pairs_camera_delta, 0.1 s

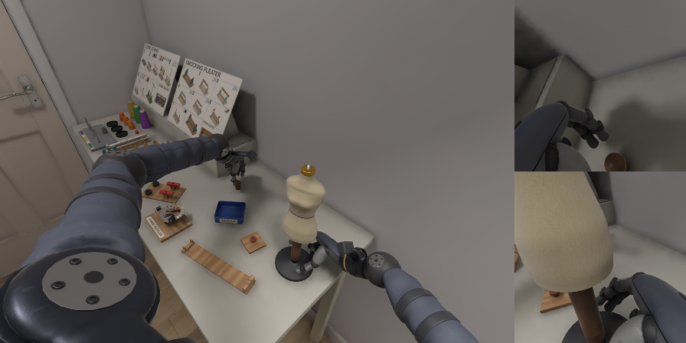R 108 229 692, -75 50 44, -2 -67 75, 66, tips 15 6 124, 24 87 125, 6 88 125, -10 40 66, -21 39 59. L -74 22 943, 0 80 60, -28 58 -77, 42, tips 15 -19 125, 24 -75 125, 6 -75 125, -10 -41 66, -22 -39 60. Base. Head 45 37. Camera 1438, 0 -80 -60

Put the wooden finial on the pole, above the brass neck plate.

R: position x=+0 y=+0 z=+0 grip=+1 thumb thumb_x=+0 thumb_y=+0 thumb_z=+0 index index_x=+0 index_y=+0 index_z=+0 middle middle_x=+0 middle_y=+0 middle_z=+0 ring ring_x=+0 ring_y=+0 ring_z=+0 little little_x=+0 little_y=+0 little_z=+0 | L: position x=+0 y=+13 z=+9 rotation rx=+0.0 ry=+0.0 rz=+0.0 thumb thumb_x=+0 thumb_y=+0 thumb_z=+0 index index_x=+0 index_y=+0 index_z=+0 ring ring_x=+0 ring_y=+0 ring_z=-1 little little_x=+0 little_y=+0 little_z=+0
